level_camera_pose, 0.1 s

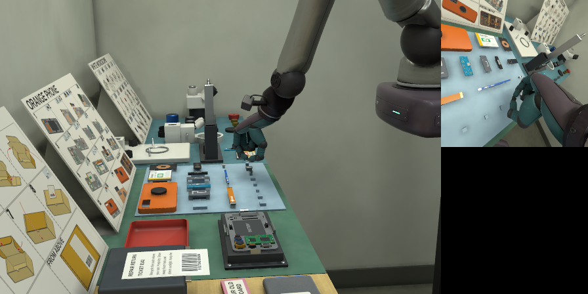R 62 359 1218, 1 100 0, -67 0 75, 3, tips 18 33 107, 18 57 109, 6 44 71, -10 40 63, -21 39 57. Base. Camera 406, -1 25 97, 100 2 0
R516590554501600500433500575003t500500500i500500500m500500500r500500500l500500500 B500500500

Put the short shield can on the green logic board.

R515589540500600500412500547000t500501498i500498499
